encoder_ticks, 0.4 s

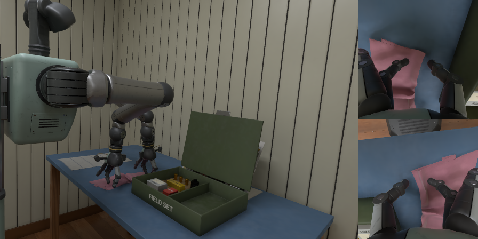R joints 92 4 -115 107 -65 0 103, 363 21 832, -10 -1 -99, 3 100 -1, 40, tips 0 -29 145, 23 101 131, 0 28 147, -23 99 132. L joints 93 5 -119 77 -60 3 -108, 584 15 833, 11 -1 -99, -2 -100 1, 39, tips 0 30 145, 23 -101 131, 0 -28 147, -23 -102 129. Torso joints 748. Base. Camera -175 -929 1266, 71 70 -11, 70 -71 7
3093,2094,740,3262,1309,2054,3219,40,0,-29,145,23,101,131,0,28,147,-23,99,132,3104,2109,699,2919,1361,2083,816,39,0,30,145,23,-101,131,0,-28,147,-23,-102,129,748,0,0,2048

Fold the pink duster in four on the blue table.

3078,2088,719,3244,1329,2040,3205,40,0,-29,145,23,103,129,0,28,147,-23,102,129,3083,2102,690,2901,1376,2075,811,39,0,29,145,23,-103,128,0,-28,147,-23,-102,129,747,0,0,2048
